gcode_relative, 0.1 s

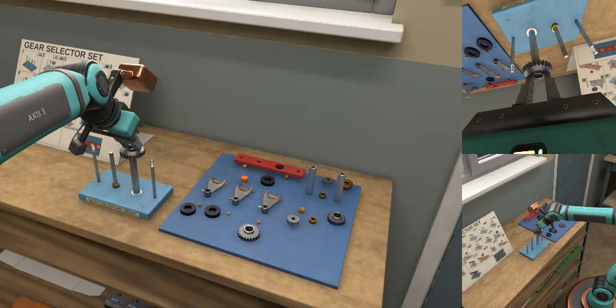R 561 -43 158, 55 -17 -82, 29 96 0, 22. Base. Camera -205 -327 619, 85 6 -52, 9 -100 3

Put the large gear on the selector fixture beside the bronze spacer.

G91 G1 X-1.1 Y0.3 Z-3.3 A0.0 B0.0 C0.0 S12.6
